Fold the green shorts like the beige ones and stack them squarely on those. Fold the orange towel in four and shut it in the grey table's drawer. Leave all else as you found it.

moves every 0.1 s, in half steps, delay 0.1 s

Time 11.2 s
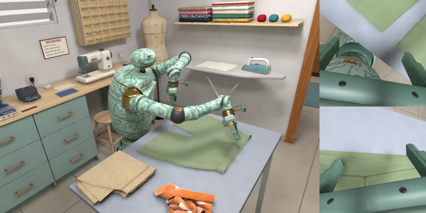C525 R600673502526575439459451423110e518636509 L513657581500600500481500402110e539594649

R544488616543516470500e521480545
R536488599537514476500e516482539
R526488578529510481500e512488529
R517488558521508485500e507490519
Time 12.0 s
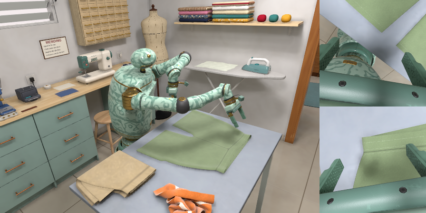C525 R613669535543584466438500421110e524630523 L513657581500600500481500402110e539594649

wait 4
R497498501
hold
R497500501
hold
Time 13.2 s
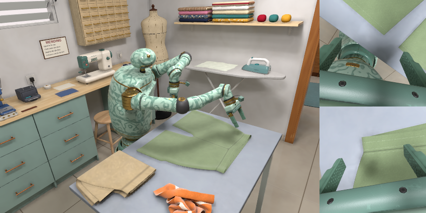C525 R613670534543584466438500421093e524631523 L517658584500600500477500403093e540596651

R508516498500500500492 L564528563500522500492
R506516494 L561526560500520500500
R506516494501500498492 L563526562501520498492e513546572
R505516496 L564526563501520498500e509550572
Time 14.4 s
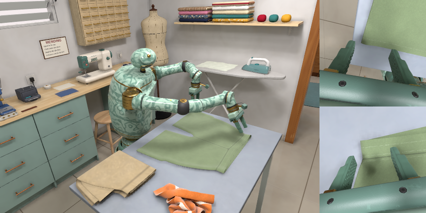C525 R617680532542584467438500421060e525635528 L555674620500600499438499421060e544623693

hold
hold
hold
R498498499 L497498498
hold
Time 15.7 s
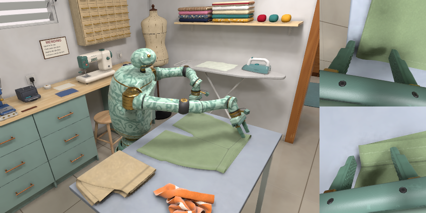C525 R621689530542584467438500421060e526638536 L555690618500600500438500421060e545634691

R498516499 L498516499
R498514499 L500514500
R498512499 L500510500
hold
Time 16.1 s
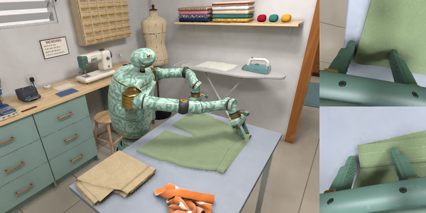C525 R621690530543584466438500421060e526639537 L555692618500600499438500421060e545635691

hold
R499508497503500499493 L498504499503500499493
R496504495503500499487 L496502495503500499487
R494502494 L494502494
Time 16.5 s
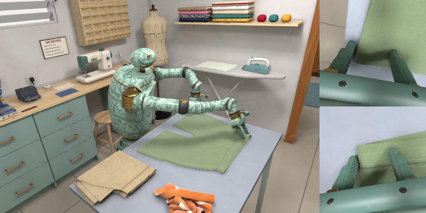C525 R621690529543584466439500421046e526639535 L555692618500600499438499421047e545635690

R496504495502502501490 L496502495500500500490
R495504492502502501490 L495502497500500500490
R496504495503500499495 L495504497501500498495
R495504492 L494502494
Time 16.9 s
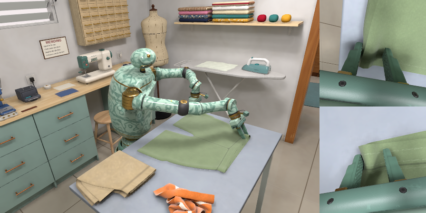C525 R620690528543584466438500421032e526639533 L554692617500600499438499421032e545635690

R495504492500500500492 L494502494502500501492
R494504491 L494504494
R495504492502500501494 L495504497502500501495
R495502492 L493502496
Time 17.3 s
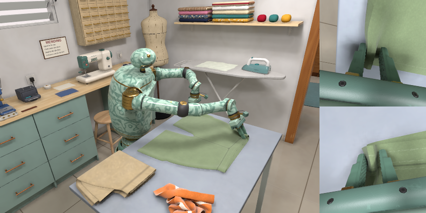C525 R619690527543584467439500421018e525640529 L553692615500600500438500421019e546635688

R495502492500500500493 L494504494500500500490
R494502491 L494504494500500500491
R495504492500500500496 L493504496500500500496
R495504492 L493504496
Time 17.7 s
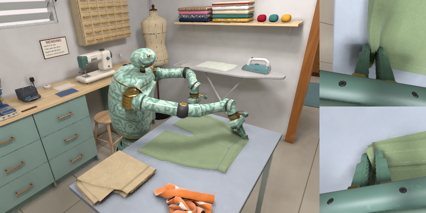C525 R618690526543584467439500421007e524640527 L552692614500600499438500421009e546635687

R495502492 L493504496
R494502491 L494504494
R494502491 L494504494
hold
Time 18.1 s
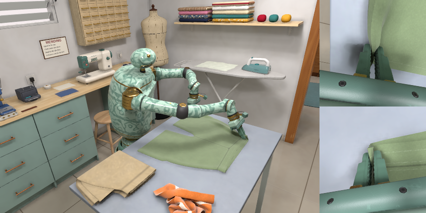C525 R617690525543584467439501421006e524641525 L552692613500600499438500421009e546635686

hold
hold
R498492496 L493484496
R496482495 L493466493
R496474495 L491456492
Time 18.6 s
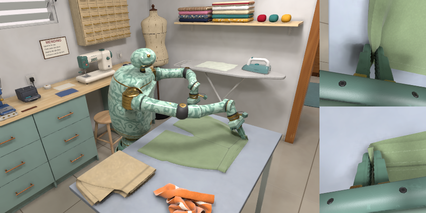C525 R617690525543584467439500421006e523640524 L551690613500600500438500421009e546632686

R496474495 L491454492
R496474495 L486448484
R494474494e499482487 L480440475500500500500
R493474493 L476436470
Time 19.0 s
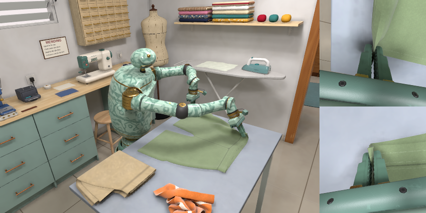C525 R616685524543584467439500421006e523638522 L549681611500600500438500421005e547626684

R492476490 L476436470498500499500e501458472
R493476493 L478438472
R494478494 L478440472498500499500
R494480494 L476448468
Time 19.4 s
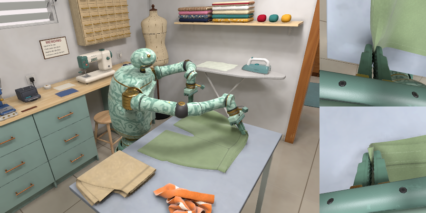C525 R615679522543584467439500421006e522635518 L544666604501600499438500421005e547614676

R493484493 L472456466498500499500
R494486491 L474460467498500499500
R494486491502500501500 L474460467498500499500
R494486494 L475460465498500499500
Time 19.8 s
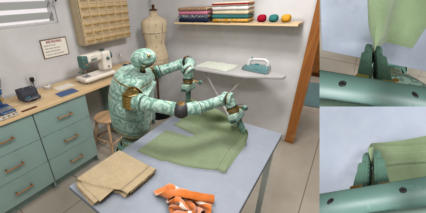C525 R614676520543584467438500421006e521634516 L539657597502600498438500421005e545606669

R493488496 L473462464498500496500
R494488494 L472462466
R493488493499500502500 L474464469498500499500
L484476480e496492483
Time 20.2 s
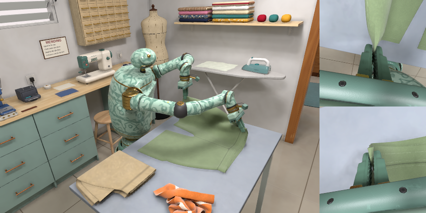C525 R613674519542585468438501421006e521633515 L534650590504600497438500421005e543600663

Le502504494
hold
hold
hold
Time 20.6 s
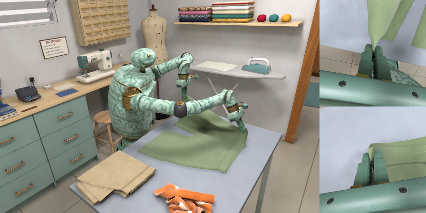C525 R612673519542585467439500421006e521632515 L532647587504600497438500421005e543599661

hold
hold
hold
hold
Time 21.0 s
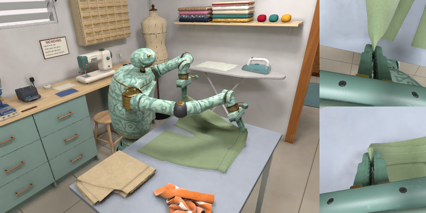C525 R612673519542585467438500421006e521632515 L532647587504600497438500421005e543599661

hold
hold
hold
hold
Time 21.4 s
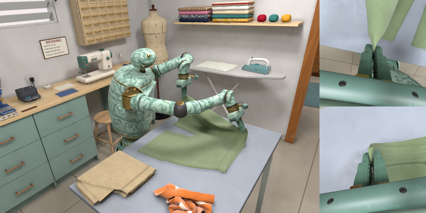C525 R612673519542585467438500421006e521632515 L532647587504600497438500421005e543599661

hold
hold
hold
hold
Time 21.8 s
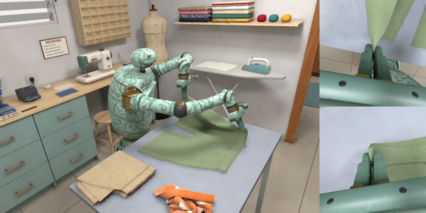C525 R612673519542585467438500421006e521632515 L532647587504600497438500421005e543599661

hold
hold
hold
B499498500
B497493501
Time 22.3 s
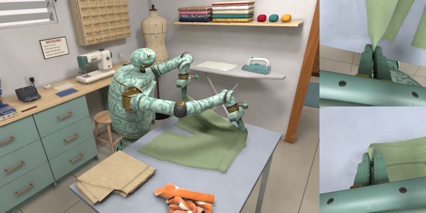C525 R612673519542585467438500421006e521632515 L532647587504600497438500421005e543599661

B493486503
B489479505
R497496498 B485472506
B482466507
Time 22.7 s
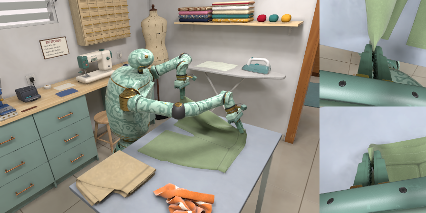C525 R609673514542585468439500421006e518632510 L527647582504600497439500421005e539599657

B480461508
B478457509
B476453510
B475452510
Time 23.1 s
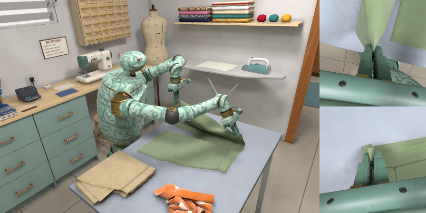C525 R598673502543585469442500419006e506632494 L515647567504600497441500419005e523599641

B475451510
B475451510
B476453510
B477456509
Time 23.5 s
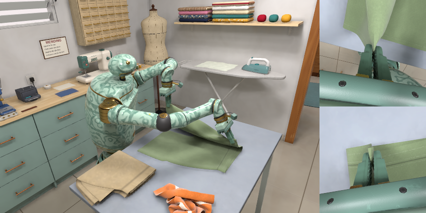C525 R588673490544585470444500417006e498632482 L503647553504600497444500417005e511599629

B479460509
B482465508
B485471506
B489478504
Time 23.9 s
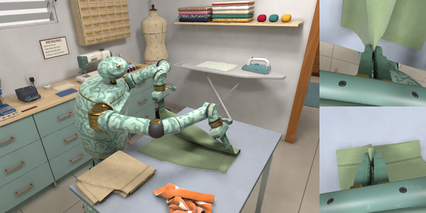C525 R580673479545585471446500416006e490632468 L493647540504600497446500416005e499599615

B492485503
hold
hold
hold
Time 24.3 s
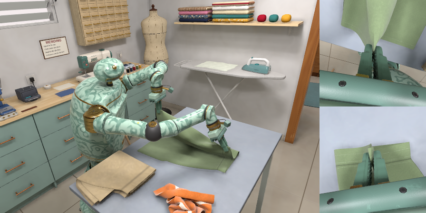C525 R577673475545585472446500416006e486632463 L490647536504600497446500416005e494599610

hold
hold
hold
hold
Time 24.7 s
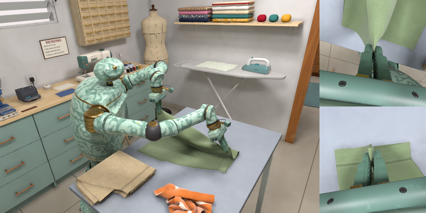C525 R577673475545585472446500416006e486632463 L490647536504600497446500416005e494599610

hold
hold
hold
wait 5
R497506498500504500500 L486520484498504499500
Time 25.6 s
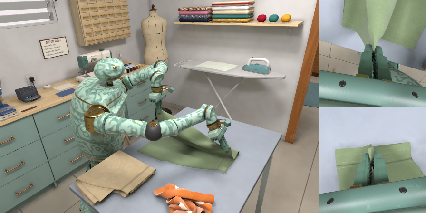C525 R577673476545585472446500416006e486632463 L491647536504600497446500416005e494599610

R494514494500508500500 L474544467498508496500
R495520490500508500500 L469554456498508496500
R493518488500508500500 L470552457498508496500
R494516491498510499500 L468552461496508495500
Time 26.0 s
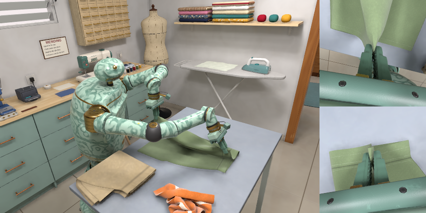C525 R576677474543585469442500419006e486634462 L485657528506600496441500419005e496604602

R494516491498510499500 L468552461496508495500
R494518494 L474552467498506496500e507542464
R497518493 L478552472498502496500
R498516496 L481552474497500498500
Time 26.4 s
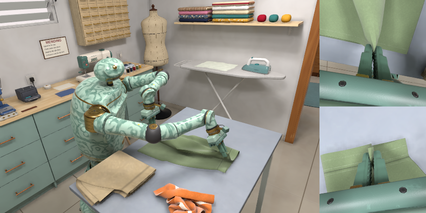C525 R575681472542585467438500421006e486636462 L480667521508599494438500421005e497610595

R496514495 L480552475497500498500
R496514495 L482552476497500498495
R498514496 L482552476498500496500
R497512498 L486546481
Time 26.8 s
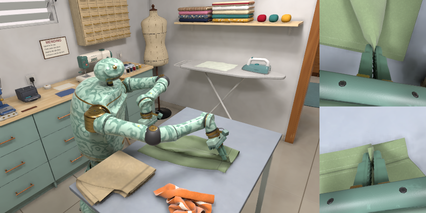C525 R575684471542585467438500421006e486638461 L476679516510599492438500421004e497618589

R497510498 L489538488
R497508498 L492534490
R498506496 L492530490e499532490
L493520496e499524494
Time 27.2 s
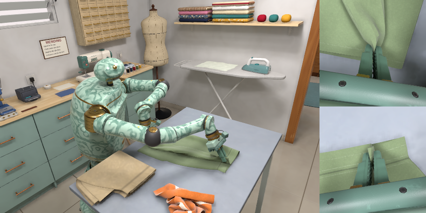C525 R575687471542585467438500421006e485639460 L474688513511599492438500421004e497625584

R498500499
hold
hold
hold
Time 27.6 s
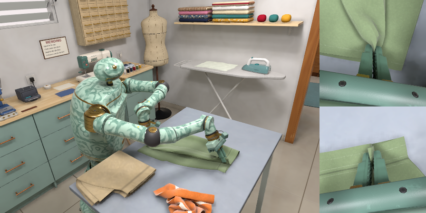C525 R575687470542585467438500421006e485639461 L474688513511599492438500421004e497626584

R497500498 L489504498493502507500
R495500497500500500508 L483502496485502512510
R493500496 L484504495485502512500
R493498496500500500514 L488502492487502509514
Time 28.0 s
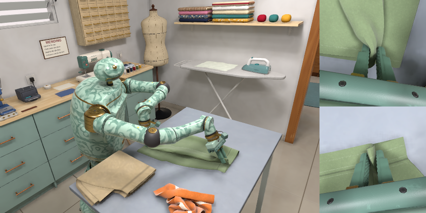C525 R574687470542585467438500421014e485639460 L472689512506599485438492422014e497628586

R493498493 L489500491490502508500
R492498490 L492498490490502508500
R487498487499502502500 L490498486490502508500
R483496482498502503500 L483498482491502506500
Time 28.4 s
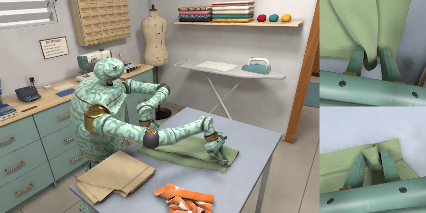C525 R572687468541585467438499422028e483639457 L470689509499597477437482424028e498634590

R482496479496502502500 L482498479492502505500
R482496479496504502500 L482498479494500506500
R481496481496504502500 L482498479493500507500
R480496480496504502500 L482498479491502506500
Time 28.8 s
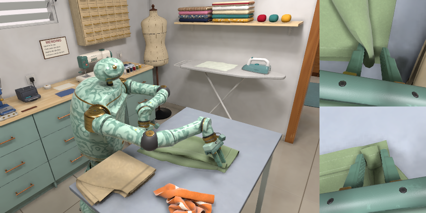C525 R569687464539585464436496423028e482639454 L466689506495596473438476425028e497636588

R481496478495502504500 L482498479492502505500
R482496479497502505500 L482498479492502505500
R482496479498504503500 L482498479492502505500
R480492480498504503506 L482496479492500505506
